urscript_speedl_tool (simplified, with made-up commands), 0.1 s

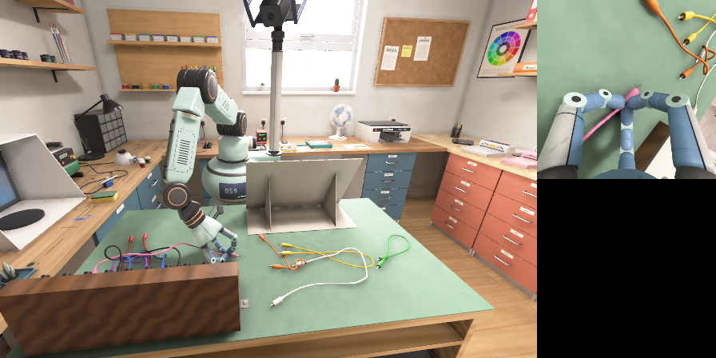R -121 509 614, 56 83 3, 47 -29 -83, 5, tips 0 -11 132, 9 5 130, -9 6 132. Base. Camera 1339, 0 38 93, 100 -1 0

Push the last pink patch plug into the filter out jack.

speedl(in_tool([0.057, 0.045, -0.155, 0.25, -0.31, 0.56]), a=5)
rq_move(255)
set_thumb([0.000, 0.000, 0.000])
set_index([0.001, -0.007, 0.013])
set_middle([-0.002, -0.015, -0.006])
set_base([0.000, 0.000, 0.00])
